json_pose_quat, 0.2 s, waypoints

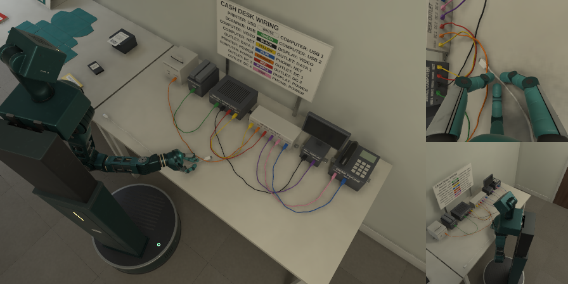R 230 -355 18, 43 -61 -67, -38 55 -74, 14, tips 0 -14 153, 13 8 152, -14 8 152. Base. Camera -395 -667 1292, 50 17 -85, 28 -96 -3
{"arm": {"position": [0.230, -0.355, 0.018], "rotation": [0.122, -0.273, 0.871, -0.389], "gripper": 0.014, "thumb": [0.000, -0.014, 0.153], "index": [0.013, 0.008, 0.152], "middle": [-0.014, 0.008, 0.152]}, "base": [0.000, 0.000, 0.000]}

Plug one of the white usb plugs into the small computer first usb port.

{"arm": {"position": [0.230, -0.355, 0.016], "rotation": [0.122, -0.273, 0.872, -0.388], "gripper": 0.006, "thumb": [0.000, -0.009, 0.153], "index": [0.009, 0.006, 0.152], "middle": [-0.011, 0.006, 0.152]}}
